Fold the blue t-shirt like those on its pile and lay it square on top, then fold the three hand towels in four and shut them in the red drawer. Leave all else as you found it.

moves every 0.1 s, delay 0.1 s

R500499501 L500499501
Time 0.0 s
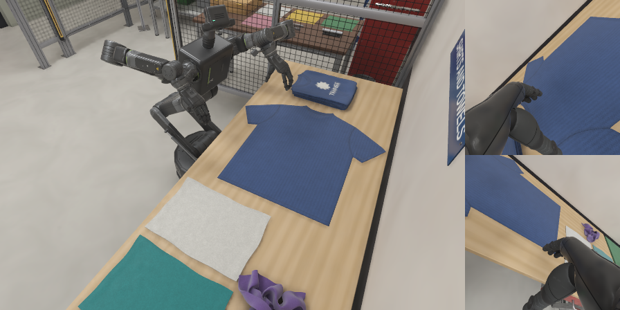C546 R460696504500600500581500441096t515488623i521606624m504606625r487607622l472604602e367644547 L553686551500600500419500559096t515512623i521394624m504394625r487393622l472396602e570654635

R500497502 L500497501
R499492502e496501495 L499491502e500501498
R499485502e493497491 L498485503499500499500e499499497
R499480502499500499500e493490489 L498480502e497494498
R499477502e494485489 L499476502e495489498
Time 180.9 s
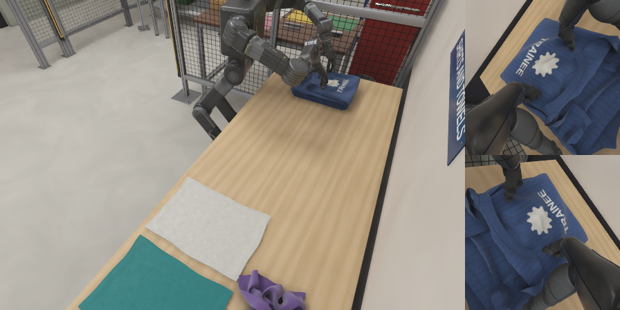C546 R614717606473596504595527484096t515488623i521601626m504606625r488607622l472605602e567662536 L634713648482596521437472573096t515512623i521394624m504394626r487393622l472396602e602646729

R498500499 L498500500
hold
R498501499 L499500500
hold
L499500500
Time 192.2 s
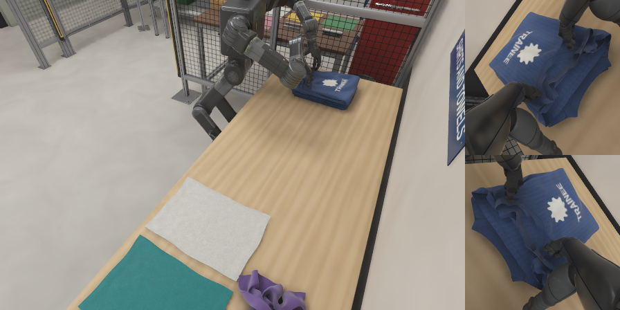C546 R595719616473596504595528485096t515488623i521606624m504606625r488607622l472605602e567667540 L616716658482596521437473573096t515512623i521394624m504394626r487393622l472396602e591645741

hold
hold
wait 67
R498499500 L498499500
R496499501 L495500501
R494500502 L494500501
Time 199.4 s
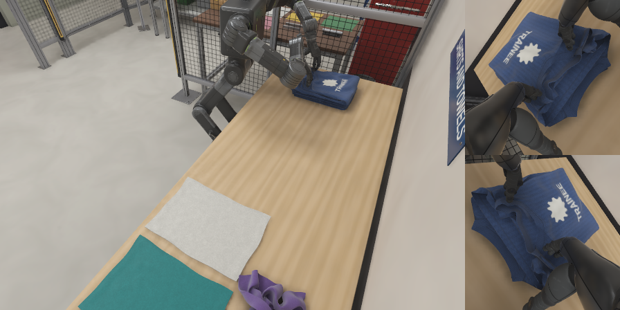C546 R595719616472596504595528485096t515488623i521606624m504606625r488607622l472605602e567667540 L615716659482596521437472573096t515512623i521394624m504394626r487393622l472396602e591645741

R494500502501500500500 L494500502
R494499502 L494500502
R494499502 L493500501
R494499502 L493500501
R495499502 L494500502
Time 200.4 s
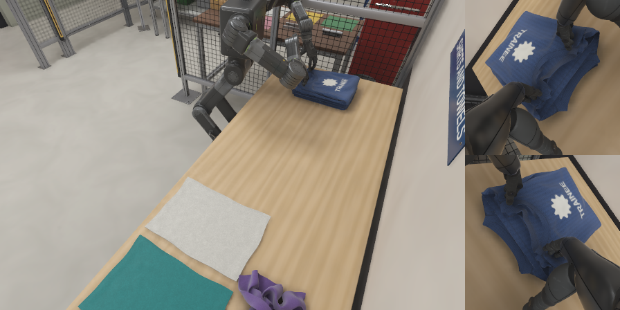C546 R589719619472596505595528485096t515488623i521606624m504607625r488607622l472605602e567669541 L610717661482596521437472573096t515512623i521394624m504393625r487393622l472396602e588645743

R494499502 L494500501
R494499502 L494500501m501501500
R494500502 L494500501501500499500
R494500502 L494500501
R494499502 L494500501500500500500m500501500
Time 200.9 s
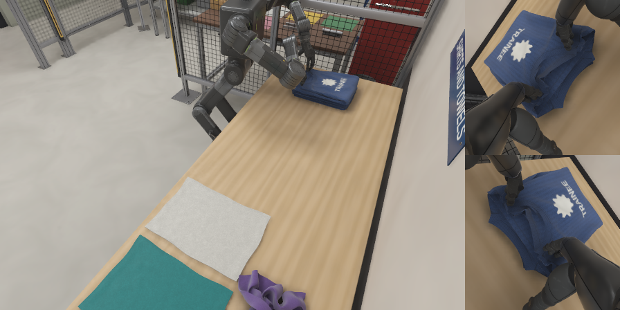C546 R587719620472596505595528485096t515488623i521606624m504607625r488607622l472605602e567670543 L607718662483596521437473573096t515512623i521394624m504393625r487393622l472396602e587645745

R494499503 L494500501
R494500503 L495500501
R495500503 L495501501
R495500502 L495501501
R495500502 L495500501
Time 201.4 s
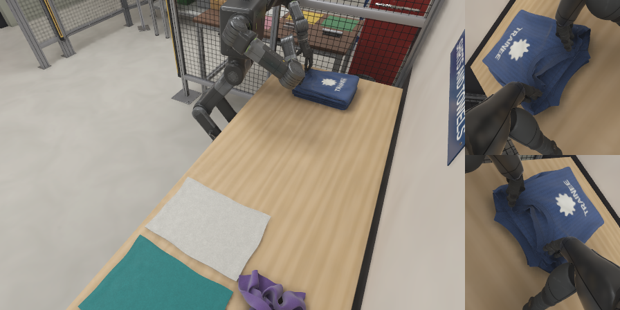C546 R584719622472596505595528485096t515488623i521606624m504607625r488607622l472605602e567671544 L604719663482596521437472573096t515512623i521394624m504394625r487393622l472396602e585645746

R494500502 L495500501
R494500503 L495500501
R494500503 L495500501
L496500500
R498500500
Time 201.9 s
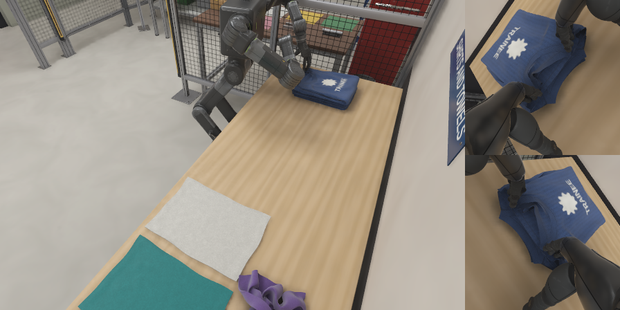C546 R581720624472596505595528485096t515488623i521606624m504607625r488607622l472605602e567672546 L602719664482596521437473573096t515512623i521394624m504394625r487393622l472396602e584645747

hold
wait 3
L500499499
L501500499
hold
hold
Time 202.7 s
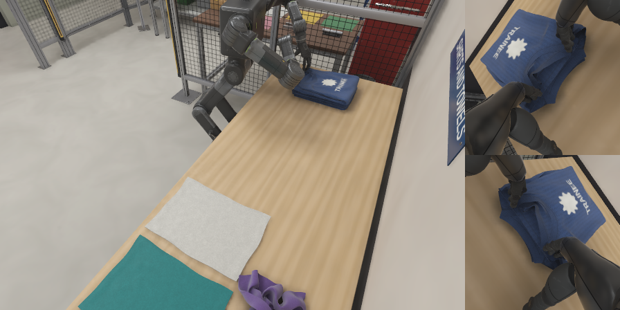C546 R581720624472596505595528485096t515488623i521606624m504607625r488607622l472605602e567672546 L602720664482596521437473573096t515512623i521394624m504394625r487393622l472396602e584645746

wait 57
R500495499 L500494499
R500492499500500499500e504493501 L501490499
R500491498 L503489498
R501492498 L504490497
R504495496500501500500 L506494497
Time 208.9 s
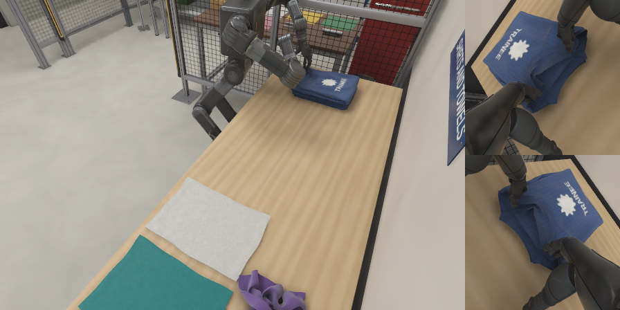C546 R581718624473596504595527485096t515488623i521606624m504607625r488607622l472605602e568670546 L603717664482596521437473573096t515512623i521394624m504394625r487393622l472396602e584644747

R507497495 L509497496
R509499493 L511499496
R510500492 L511500495
R508502494 L509501496e506497496
R505503497 L505503496e505499496
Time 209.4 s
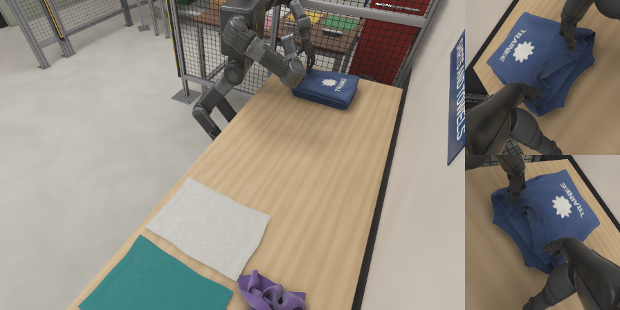C546 R585716621473596505595527484096t515488623i521606624m504607625r488607622l472605602e568669544 L608716662482596521437472573096t515512623i521394624m504394625r487393622l472396602e586644745

R503506497 L503507498
R501507498 L501509499
R500505499 L500506499
hold
hold
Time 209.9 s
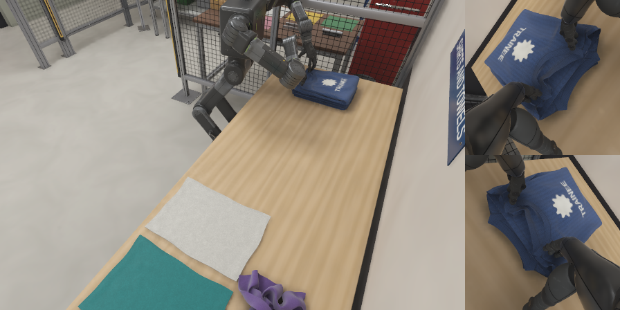C546 R587719620473596505595527485096t515488623i521606624m504607625r488607622l472605602e567670543 L610719661482596521437472573096t515512623i521394624m504394625r487393622l472396602e588645743

R499499499
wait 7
R499500499
R499501499 L499500500
hold
R499501499 L499501500
hold
